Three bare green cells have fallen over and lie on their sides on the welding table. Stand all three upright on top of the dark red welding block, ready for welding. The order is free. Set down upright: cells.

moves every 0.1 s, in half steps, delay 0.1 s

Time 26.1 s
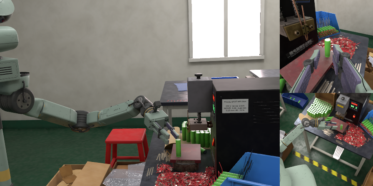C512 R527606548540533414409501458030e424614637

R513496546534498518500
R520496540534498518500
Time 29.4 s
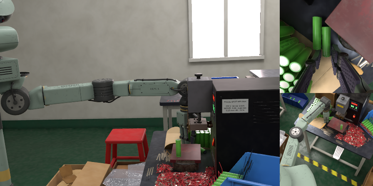C512 R548627575501600500414500449024e460567597

hold
hold
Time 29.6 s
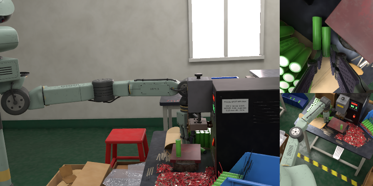C512 R548627575501600500414500449018e460567597

hold
hold
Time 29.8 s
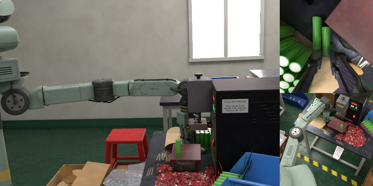C512 R548627575501600500414500449017e460567597

hold
R495494508e494490516
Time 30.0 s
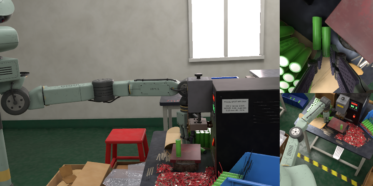C512 R548627575501600500414500449017e460568597

R486488517e493484533
R476482534
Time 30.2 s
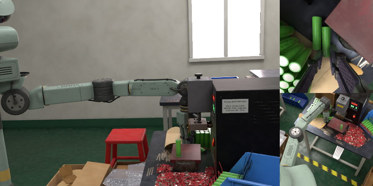C512 R548626575501600500414500449017e460567598

R467484547
R464490561496500500500
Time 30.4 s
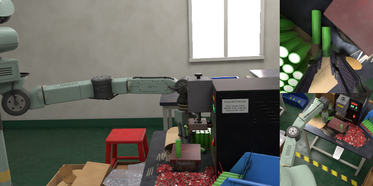C512 R546625578501600500414501449017e458565604

R461502562494500499500
R468510553496498500500
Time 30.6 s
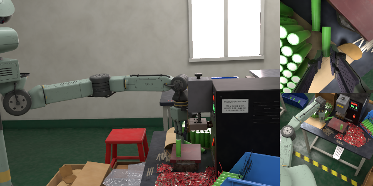C512 R542623584501600499414501449017e455565613

R478514540498498500500
R487512525
